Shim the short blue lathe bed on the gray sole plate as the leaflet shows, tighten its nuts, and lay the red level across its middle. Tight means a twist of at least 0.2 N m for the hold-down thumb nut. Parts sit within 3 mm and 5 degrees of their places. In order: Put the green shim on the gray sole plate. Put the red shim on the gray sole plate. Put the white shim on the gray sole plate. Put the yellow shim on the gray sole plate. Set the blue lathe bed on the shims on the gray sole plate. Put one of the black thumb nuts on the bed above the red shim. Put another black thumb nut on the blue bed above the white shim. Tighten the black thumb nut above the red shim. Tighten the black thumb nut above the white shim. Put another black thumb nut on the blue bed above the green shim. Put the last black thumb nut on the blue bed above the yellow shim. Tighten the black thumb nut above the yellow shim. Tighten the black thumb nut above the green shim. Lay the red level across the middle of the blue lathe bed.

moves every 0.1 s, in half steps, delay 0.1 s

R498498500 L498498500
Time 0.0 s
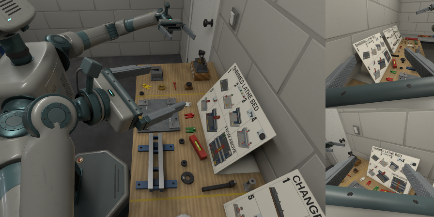C546 R502580345570529565561523424128e450616239 L526616485540507409410485459128e417634548

B495502496
B484508486
L494496498 B471515475
B464519470
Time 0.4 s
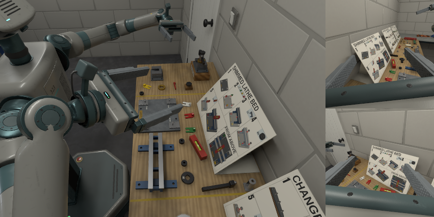C546 R495580342573530562558523422128e438616238 L525616481537507407409484463128e417634548

B467517474
B479510484
R512506500
hold
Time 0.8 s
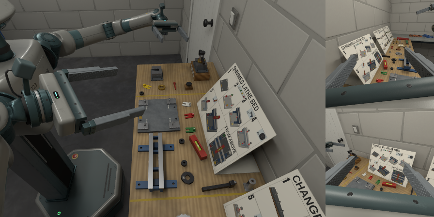C546 R480579340576529558554522419128e421617238 L517615477532507406407485467128e415634549

hold
hold
hold
hold
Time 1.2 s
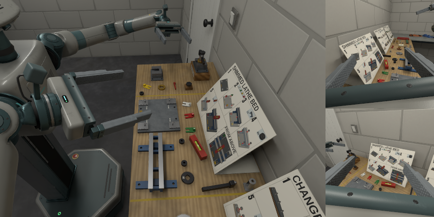C546 R482579339576529558554523419128e421616238 L518615476532507406407485467128e415634549

hold
hold
hold
hold
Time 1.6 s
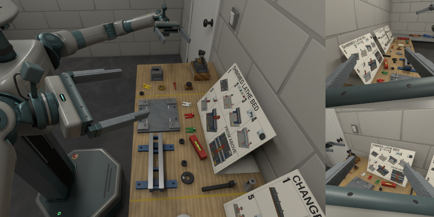C546 R482580339576529558554523419128e421616238 L519616476532507406407484467128e415634549

hold
hold
L503510482502500500460
L509524460506502500460
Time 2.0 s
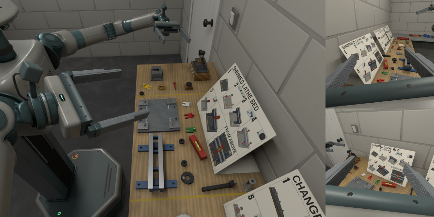C546 R482579339576529558554523419128e421616238 L518616476532507406407485467127e415634549

L516546427514504502460
L521560403520506503470
L524574385526508503500
L528580379530510503500
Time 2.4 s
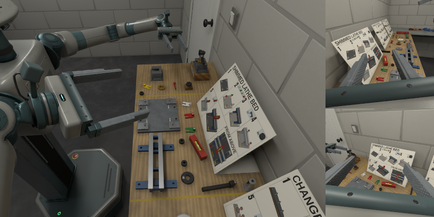C546 R482580339576529558554523419128e421616238 L522625461529517406406487469066e422636544

L528582377534510503500
L528582377536512503500
L526582379536512503500
L526582381538512503500e590478427
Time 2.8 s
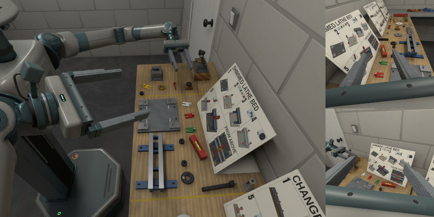C546 R482580339576529558554523419128e421616238 L527640440522536409404491473066e436635534

L528582381538510501500e585476423
L528582383538510501500e587470415
L528582383536510499500e585478405
L528584385536510499500
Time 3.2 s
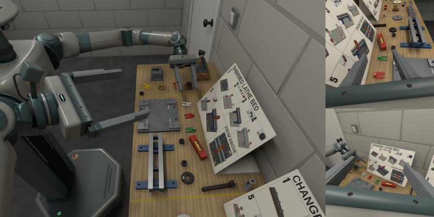C546 R482580339576529558554523419128e421616238 L532655420515555418402495479066e451631520

L526586389532510499500
L525588395530508499500
L521584413524506499500
L516576433518504499500
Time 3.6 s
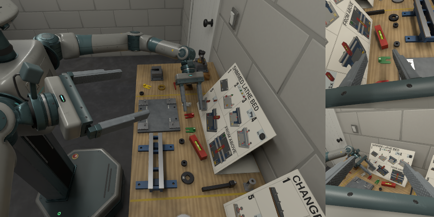C546 R482580339576529558554523419128e421616238 L537670401511569428401499484066e463630502

L511558458
L505542476504500498500
L502522488
hold
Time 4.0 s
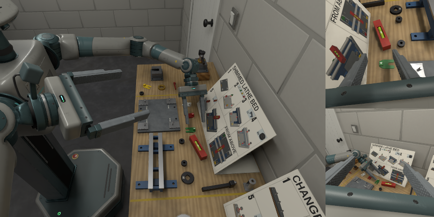C546 R482580339576529558554523419128e421616238 L539679395510572431401500485066e465633495

L498500500
hold
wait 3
L496496502
L496494504
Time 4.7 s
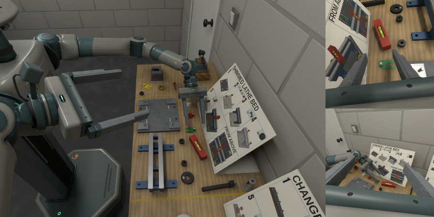C546 R482580339576529558554523419128e421616238 L539679395511572431401500485066e465633495

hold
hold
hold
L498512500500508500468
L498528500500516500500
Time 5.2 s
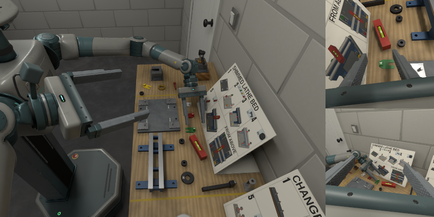C546 R482580339576529558554523419128e421616238 L538679395511572431401500485066e465633495

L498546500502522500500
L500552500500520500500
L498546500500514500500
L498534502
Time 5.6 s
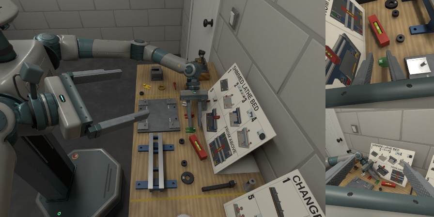C546 R482580339576529558554523419128e421616238 L539686395503572431400500496034e466637489

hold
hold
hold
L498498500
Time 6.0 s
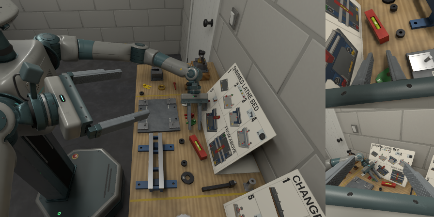C546 R482580339576529558554523419128e421616238 L539690395501572431400500498034e466639489

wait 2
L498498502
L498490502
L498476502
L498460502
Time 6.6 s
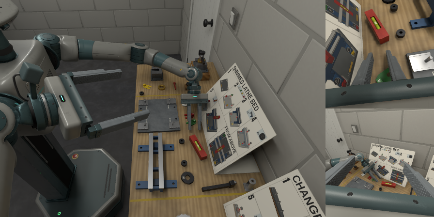C546 R482580339576529558554523419128e421616238 L539689395501572431400500498034e466638489

L496448502
L496450502
L498458502
L498474500
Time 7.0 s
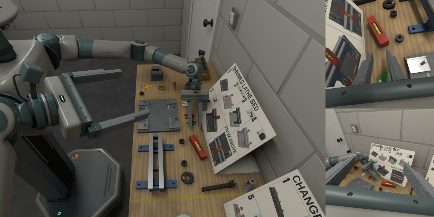C546 R482580339576529558554523419128e421616238 L539681395502572431400500498034e467634490

L498486500
hold
L498496502500500500500
hold
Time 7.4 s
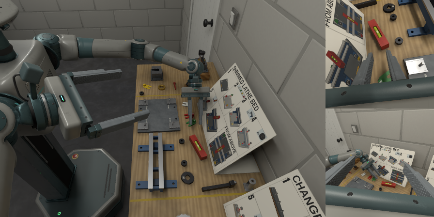C546 R482580339576529558554523419128e421616238 L539679395501572431400500498034e467633490

hold
L500500512500488500500
L503500526500474500500
L505502542500456500500
L508502550500444500500
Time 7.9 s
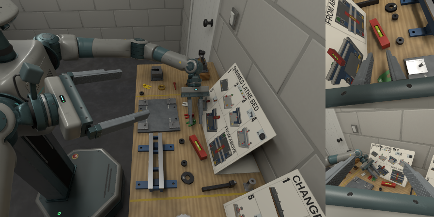C546 R482580339576529558554523419128e421616238 L539680397507572431401500489034e465633496

L508508554500438500500
L508516552498440500500
L503532544498458500500e475498545
L501544532
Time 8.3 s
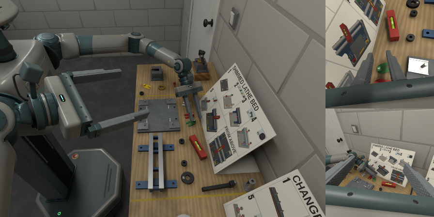C546 R481580339576529558554523419128e420616238 L541682406531572438410500456034e459631508

L499544518
L498534510
L498518504
hold
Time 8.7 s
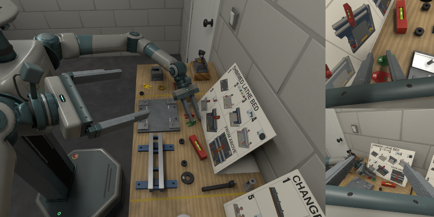C546 R482580339576529558554523419128e421616238 L541689409534572440413500451034e458634509

hold
hold
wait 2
L498498502500500498466
hold
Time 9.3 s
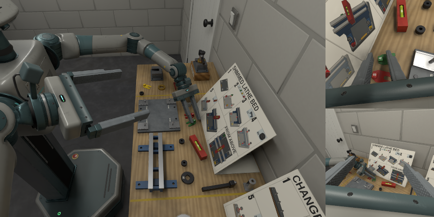C546 R482580339576529558554523419128e421616238 L541689409534572440413500451034e458634509

hold
hold
L496496500
L496480502
L496460504
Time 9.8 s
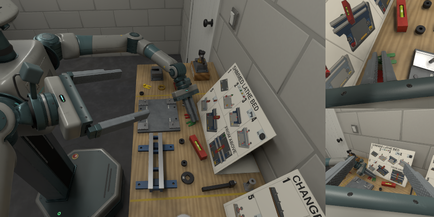C546 R482580339576529558554523419128e421616238 L541689409534572440413500451011e458634510

L492428512500506500500
L485406523500512500500
L470402551500524500500
L453420578500532500500
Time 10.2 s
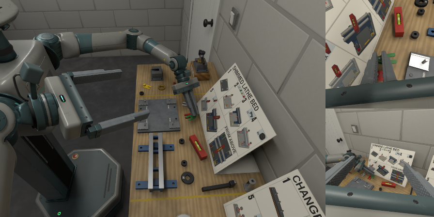C546 R482580339576529558554523419128e421616238 L539676412531572438410501456011e457628513

L441450604500540500500
L436478616500542502500
L436506618500542502500
L440526610500540502500
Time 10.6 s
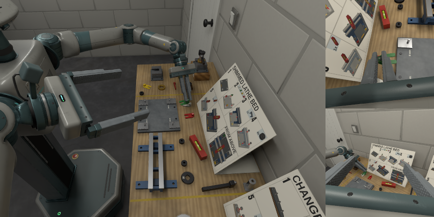C546 R482579339576529558554523419128e421616238 L530670431516572433403501478011e449627524

L451544586500532500500
L464556559500524500500
L479554535500514500500
L489544516
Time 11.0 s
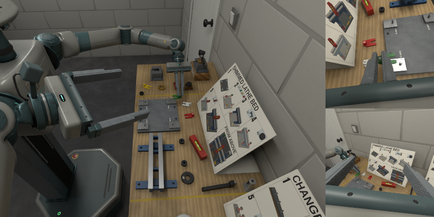C546 R482580339576529558554523419128e421616238 L523678442505572431400501493011e444632528

L494524508
hold
hold
hold
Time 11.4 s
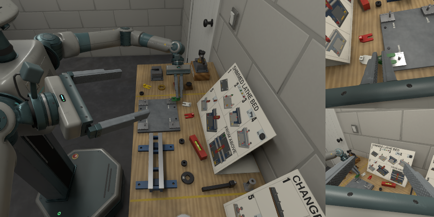C546 R482580339576529558554523419128e421616238 L522681443504572431400501494011e443634528

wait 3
L498500500
hold
hold
L492506496
L486514494500500502500
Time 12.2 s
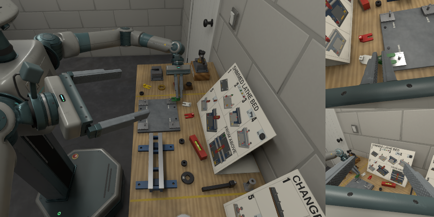C546 R482580339576529558554523419128e421616238 L523681443504572431400501494011e443634528

L480516495
L482512499
L482504501
L482502503
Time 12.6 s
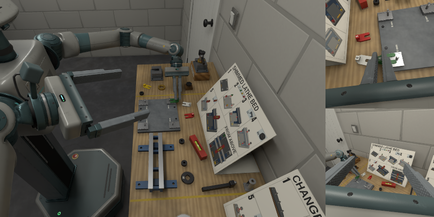C546 R482580339576529558554523419128e421616238 L520684443504572431400500494011e442635529

L482502503
L482502503
L482502503e494498506
L486502502e496498504
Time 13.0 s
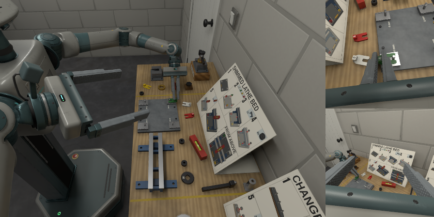C546 R482580339576529558554523419128e421616238 L517684443504572431400500494011e440635531

L490500500e500494502
L494500496
hold
hold
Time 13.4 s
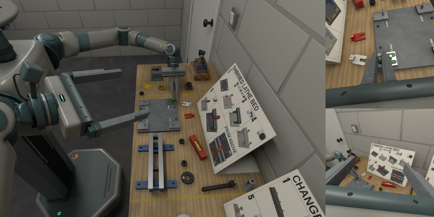C546 R482580339576529558554523419128e421616238 L516684443504572431400500494011e439634532

hold
L498502500500500500515
L498502500500500500512
L498500500
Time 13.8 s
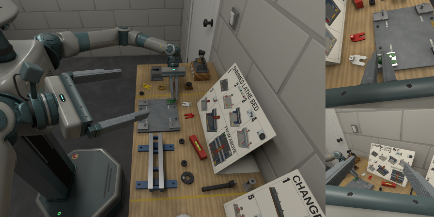C546 R482580339576529558554523419128e421616238 L516684443504572431400500494025e439634532

hold
L498494500
L500482500
L504466498
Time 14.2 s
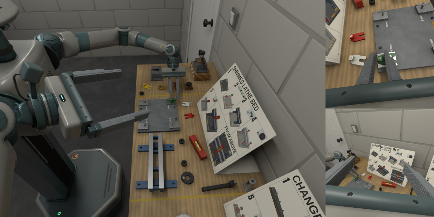C546 R482580339576529558554523419128e421616238 L516685443504572431400500494023e440634532

L522448487500496500500
L541442477500490498500
L567452462498482498500
L581474455498474498500
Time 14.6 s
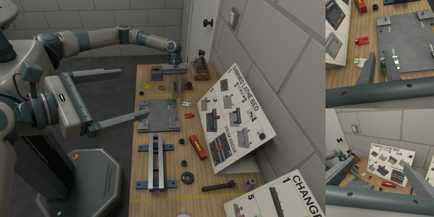C546 R482579339576529558554523419128e421616238 L521677440506572431400500491023e444630529

L581494455498474500500
L569506464500478500500
L547514476
L528516485
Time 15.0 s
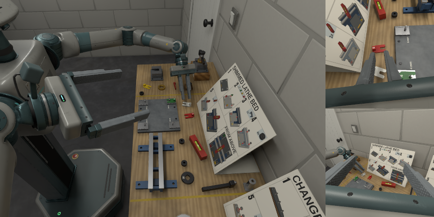C546 R482580339576529558554523419128e421616238 L534676433515572432403499478023e450630521

L510512494
L502506498
hold
hold
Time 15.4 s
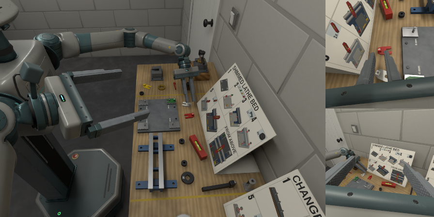C546 R482580339576529558554523419128e421616238 L536678432516572432403500476023e451631520

hold
L501502484500502500507
L507506468500506498500
L512516446500510498500
L516526439500512498500
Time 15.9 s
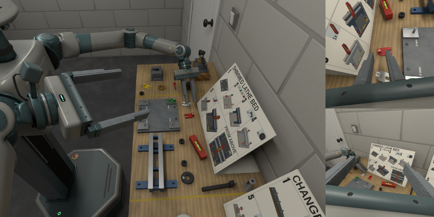C546 R482580339576529558554523419128e421616238 L537678428515572432402500478030e454632516

L512540448
L509548464
L503546484
L500534494500500500500
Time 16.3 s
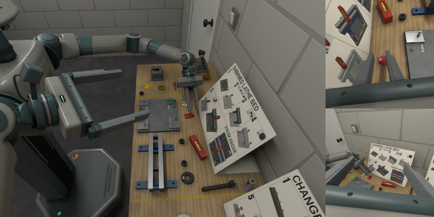C546 R482580339576529558554523419128e421616238 L540686420512572431401500483030e458636509

L498520500
hold
hold
hold
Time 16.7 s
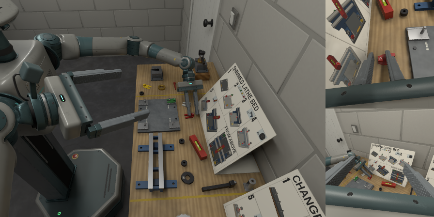C546 R482580339576529558554523419128e421616238 L540689419512572431401500483030e457638508

L498498502500500500470
hold
hold
hold
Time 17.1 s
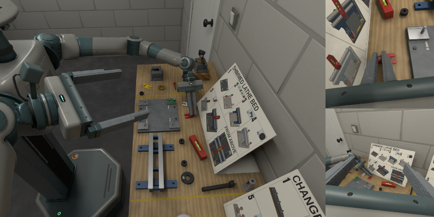C546 R482580339576529558554523419128e421616238 L540689419512572431401500483011e458638508

L498494500
L498476500
L496452500500502500500
L492424502500516500500
L482406503500536500500
